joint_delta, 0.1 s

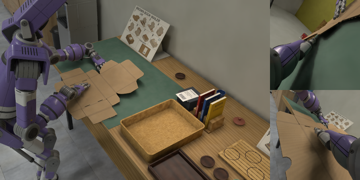R joints 11 13 -35 125 17 -54 -20, 311 62 768, 17 23 -96, 56 78 28, 30, tips 55 104 75, 26 143 97, 4 155 101, -18 145 98. L joints 48 27 9 58 87 -84 -103, 529 282 766, 32 -39 -86, -24 85 -47, 28, tips 56 -104 74, 27 -141 101, 5 -153 102, -18 -145 97. Torso joints 421. Base. Camera 144 -1343 1894, 28 74 -60, 94 -33 4

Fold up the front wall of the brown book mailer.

R492502501484502519491499m501498502r500501498 L500500500501500500501500t500500501i500497496m500500501r500501501
